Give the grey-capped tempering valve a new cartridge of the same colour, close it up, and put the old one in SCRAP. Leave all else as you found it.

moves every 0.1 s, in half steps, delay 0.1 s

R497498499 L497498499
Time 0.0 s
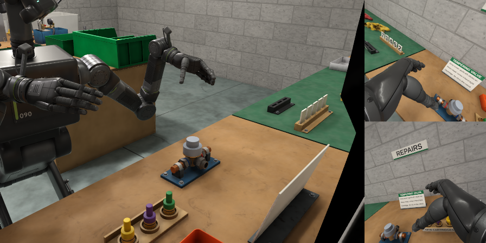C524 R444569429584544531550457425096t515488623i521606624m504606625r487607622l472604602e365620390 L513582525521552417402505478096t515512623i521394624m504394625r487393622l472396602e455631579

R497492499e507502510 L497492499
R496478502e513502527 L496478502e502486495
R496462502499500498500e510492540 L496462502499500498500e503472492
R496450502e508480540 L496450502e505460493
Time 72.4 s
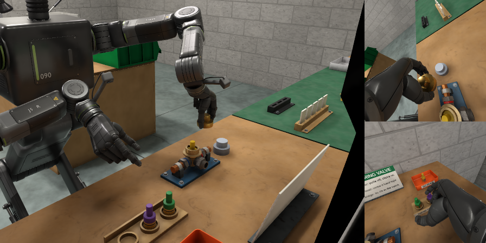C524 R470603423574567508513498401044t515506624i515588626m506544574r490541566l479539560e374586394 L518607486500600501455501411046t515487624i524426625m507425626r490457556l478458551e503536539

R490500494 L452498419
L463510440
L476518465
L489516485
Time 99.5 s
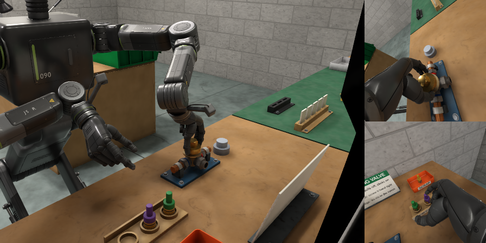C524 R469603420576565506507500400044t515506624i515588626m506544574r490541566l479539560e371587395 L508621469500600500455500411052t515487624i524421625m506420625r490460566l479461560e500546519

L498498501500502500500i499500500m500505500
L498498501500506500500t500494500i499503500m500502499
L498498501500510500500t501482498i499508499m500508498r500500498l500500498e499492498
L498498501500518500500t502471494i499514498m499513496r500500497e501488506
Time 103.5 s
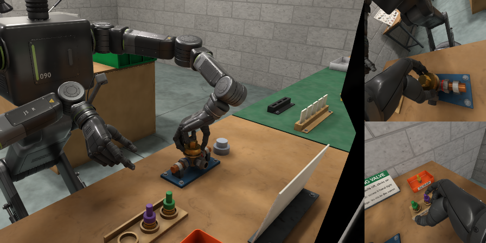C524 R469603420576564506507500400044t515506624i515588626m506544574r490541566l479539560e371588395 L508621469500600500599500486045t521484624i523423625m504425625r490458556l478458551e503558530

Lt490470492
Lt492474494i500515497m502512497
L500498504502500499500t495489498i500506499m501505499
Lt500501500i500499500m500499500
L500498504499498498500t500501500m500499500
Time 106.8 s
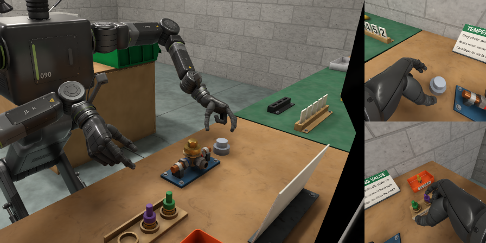C524 R469603421576565506507500400044t515506624i515588626m506544574r490541566l479539560e371588395 L535626516504570429400500495078t515500624i524407626m506407626r490460566l478461560e480554610

hold
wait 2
L501498497
hold
hold
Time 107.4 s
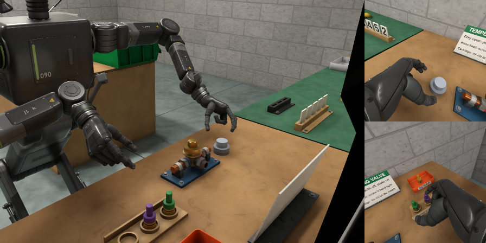C524 R469603421576565506507500400044t515506624i515588626m506544574r490541566l479539560e371588395 L535626515504570429400500494078t515500624i524407626m506407626r490460566l478461560e480554610

hold
L499512483
L500530467
L502540457
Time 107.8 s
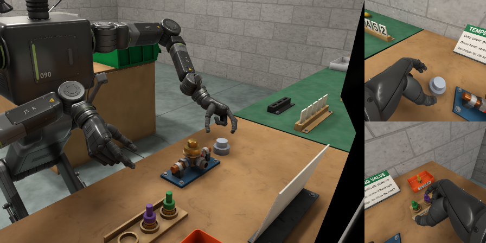C524 R469603421576564506507500400044t515506624i515588626m506544574r490541566l479539560e371588395 L535629512504570429400500494078t515500624i524407626m506407626r490460566l478461560e483555606

L502540457
L501538460
L499534465501500497500e523530465
L499518479e511522481
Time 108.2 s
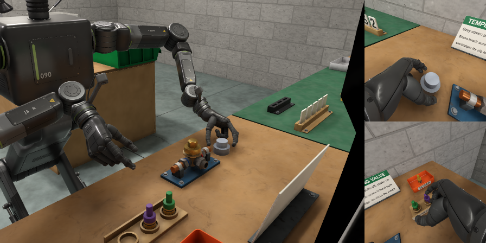C524 R469603421576565506507500400044t515506624i515588626m506544574r490541566l479539560e371588395 L536638504504570429400500494078t515500624i524407626m506407626r490460566l478461560e490559597

L497506493
hold
hold
hold
Lm499499500
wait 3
Lt500495500i500505500m500505500
hold
Lt500495500
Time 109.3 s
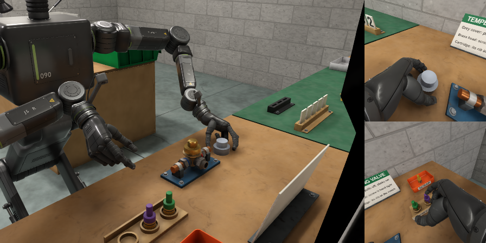C524 R469603421576565506507500400044t515506624i515588626m506544574r490541566l479539560e371588395 L536638503505571429400501495077t515499624i524408626m506407625r490460566l478461560e491560596

Lt500495500i500505500m500505500
Lt499495500m500505500
Li500505500m500505500
Lt500496500i500505500m500505500
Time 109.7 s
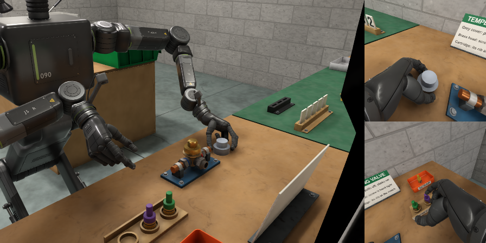C524 R469603421576565506507500400044t515506624i515588626m506544574r490541566l479539560e371588395 L536639503505571429400501494063t515492624i524415625m507413625r490460566l478461560e491560596

Lt500496500i500505500m499505500
Lt500496500i500505500m499505500
Lt500501500i500499500m499505500
Li500499500m500505500
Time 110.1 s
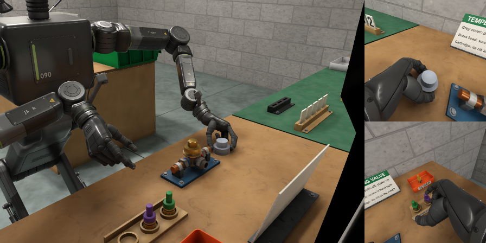C524 R469603421576565506507500400044t515506624i515588626m506544574r490541566l479539560e371588395 L536638503505571429400501494057t515490624i524418626m506418625r490460566l478461560e491560596

Lt501495500i500503500m500502500
Lt501479498i499510499m500508498r500500498l501499498
Lt502466494i499516498m499513497r500500497
L498488501t502464492i498517497m499516496l501499497
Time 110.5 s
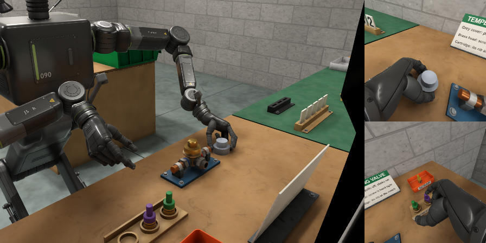C524 R469603421576565506507500400044t515506624i515588626m506544574r490541566l479539560e371588395 L536638503505571429400501494055t515489624i524419626m507419625r490460565l479461559e491560596

L498468501t503464491i498519496m499518495r500500497l501500497
L497440499r500500497
L499414498t503465491i499519497l500500498
L496398495r500500497l500500498
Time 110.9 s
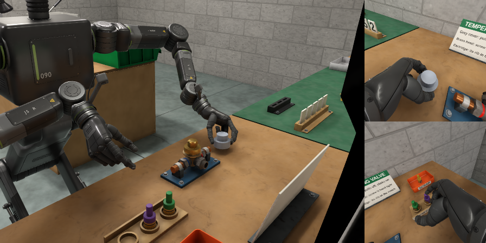C524 R469603421576565506507500400044t515506624i515588626m506544574r490541566l479539560e371588395 L536630503504571429400501494053t515487625i523420625m506420625r490460561l479461556e489558599

L489392490
L474406473r500499497l500499498
L456426450
L442452430
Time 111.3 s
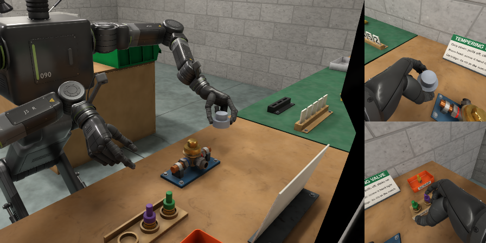C524 R469603421576564506507500400044t515506624i515588626m506544574r490541566l479539560e371588395 L532610499505571429400501494053t515487624i524420625m506419625r490459558l478460553e485554604

L433476421r500499498l500499498e544496444
L429494416e551496427
L431498416
L434510423r500499499
